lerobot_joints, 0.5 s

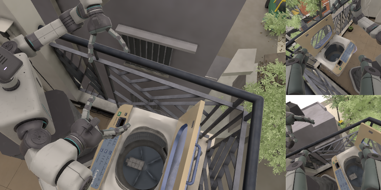R joints 61 83 13 108 -66 93 -73, 391 -356 1382, 70 48 -53, 42 -88 -24, 126, tips 0 -75 146, 12 74 147, -12 74 147. L joints 104 10 -43 73 -74 90 -125, 482 -112 1365, -8 -79 -61, -96 22 -15, 126, tips 0 75 145, 12 -74 147, -12 -74 147. Torso joints 213. Camera 398 -613 2001, 18 39 -90, 90 -43 0
{"right_j1.pos": 61.1, "right_j2.pos": 82.8, "right_j3.pos": 13.0, "right_j4.pos": 108.4, "right_j5.pos": -66.1, "right_j6.pos": 93.4, "right_j7.pos": -72.5, "right_grip.pos": 100, "right_thumb_x.pos": 0.0, "right_thumb_y.pos": -74.9, "right_thumb_z.pos": 145.6, "right_index_x.pos": 11.5, "right_index_y.pos": 73.6, "right_index_z.pos": 146.7, "right_middle_x.pos": -11.5, "right_middle_y.pos": 73.6, "right_middle_z.pos": 146.7, "left_j1.pos": 103.9, "left_j2.pos": 9.8, "left_j3.pos": -42.9, "left_j4.pos": 73.0, "left_j5.pos": -74.4, "left_j6.pos": 90.2, "left_j7.pos": -125.1, "left_grip.pos": 100, "left_thumb_x.pos": 0.0, "left_thumb_y.pos": 75.1, "left_thumb_z.pos": 145.4, "left_index_x.pos": 11.5, "left_index_y.pos": -74.1, "left_index_z.pos": 146.5, "left_middle_x.pos": -11.5, "left_middle_y.pos": -74.1, "left_middle_z.pos": 146.5, "t1.pos": 213.0}

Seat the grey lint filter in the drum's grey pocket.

{"right_j1.pos": 72.7, "right_j2.pos": 83.2, "right_j3.pos": -9.3, "right_j4.pos": 109.1, "right_j5.pos": -70.4, "right_j6.pos": 90.7, "right_j7.pos": -66.2, "right_grip.pos": 100, "right_thumb_x.pos": 0.0, "right_thumb_y.pos": -74.9, "right_thumb_z.pos": 145.6, "right_index_x.pos": 11.5, "right_index_y.pos": 73.6, "right_index_z.pos": 146.8, "right_middle_x.pos": -11.5, "right_middle_y.pos": 73.6, "right_middle_z.pos": 146.8, "left_j1.pos": 103.8, "left_j2.pos": 9.8, "left_j3.pos": -42.9, "left_j4.pos": 73.1, "left_j5.pos": -74.4, "left_j6.pos": 90.2, "left_j7.pos": -125.1, "left_grip.pos": 100, "left_thumb_x.pos": 0.0, "left_thumb_y.pos": 75.2, "left_thumb_z.pos": 145.4, "left_index_x.pos": 11.5, "left_index_y.pos": -74.1, "left_index_z.pos": 146.5, "left_middle_x.pos": -11.5, "left_middle_y.pos": -74.1, "left_middle_z.pos": 146.5, "t1.pos": 213.0}
